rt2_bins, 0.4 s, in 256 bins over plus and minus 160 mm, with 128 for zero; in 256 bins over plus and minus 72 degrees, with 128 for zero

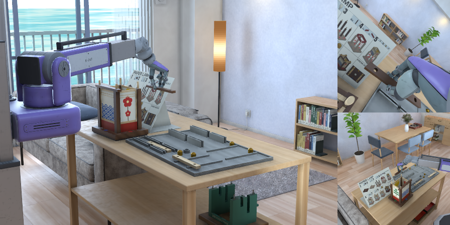R 731 356 1024, 0 -1 -100, 100 7 0, 18, tips 15 29 122, 24 62 123, 6 63 123, -8 30 68, -17 31 60. Base. Camera -508 -1671 1399, 53 82 -21, 84 -54 -1

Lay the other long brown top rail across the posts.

0 97 180 168 128 127 130 246 128 128 128 128 128 128 128 128 128 128 128 128 128 128 128 128 128 128
